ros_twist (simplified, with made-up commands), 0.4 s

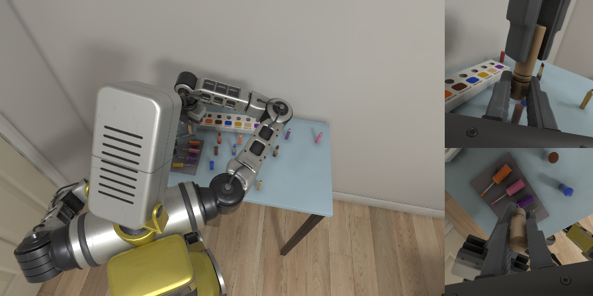R 394 -222 194, 0 0 -100, -79 -62 0, 18. L 393 -223 149, -2 -100 0, -100 2 0, 18. Base. Camera -216 -89 999, 50 -22 -84, -35 -94 3

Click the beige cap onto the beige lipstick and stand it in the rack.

right_twist: {linear: {x: 0.000, y: 0.000, z: -0.045}, angular: {x: 0.00, y: 0.00, z: 0.00}}
right_gripper: {position: 0.000}
left_twist: {linear: {x: 0.000, y: 0.000, z: 0.000}, angular: {x: 0.00, y: 0.00, z: 0.00}}
left_gripper: {position: 0.000}
cmd_vel: {linear: {x: 0.000, y: 0.000}, angular: {z: 0.000}}
